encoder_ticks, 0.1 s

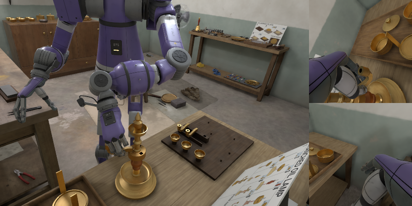R joints -10 27 0 134 7 -70 66, 358 -242 926, 26 33 -91, 79 -62 0, 96, tips 15 -12 123, 21 106 124, 4 106 125, -13 107 122. L joints 67 18 -78 84 17 -95 68, 515 96 911, -8 35 -93, -98 -21 1, 5, tips 15 -34 124, 24 -55 125, 7 -54 125, -10 -43 56. Torso joints 524. Base. Camera 1003 184 1365, -87 1 -49, -2 100 7
1939,2350,2051,3572,2122,1250,2795,96,15,-12,123,21,106,124,4,106,125,-13,107,122,2807,2257,1162,3004,2243,971,2818,5,15,-34,124,24,-55,125,7,-54,125,-10,-43,56,524,0,0,2048

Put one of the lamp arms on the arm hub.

1939,2350,2052,3572,2122,1250,2795,96,15,-12,123,21,106,124,4,106,125,-13,107,122,2807,2257,1163,3005,2243,971,2818,0,15,-46,121,22,-50,124,6,-46,121,-10,-42,56,524,0,0,2048
